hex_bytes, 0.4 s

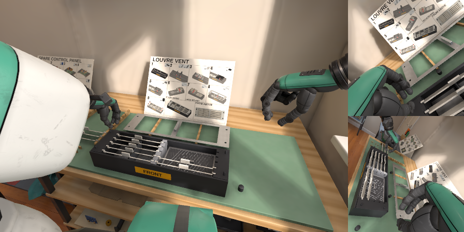R 240 237 372, -13 98 13, -74 -19 64, 15, tips 15 32 124, 23 61 125, 6 62 125, -10 41 66, -21 39 60. L -228 368 554, 3 99 10, -32 11 -94, 11, tips 15 -34 124, 23 -60 125, 6 -59 125, -10 -41 66, -21 -40 59. Base. Camera 499, -1 52 85, 100 1 0

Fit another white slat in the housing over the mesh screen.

800800800800800800D8480080080080080080080080080080080080080080080037A71280F7FC8007BDE2D800800800800800800800800800800800800800800800800800800
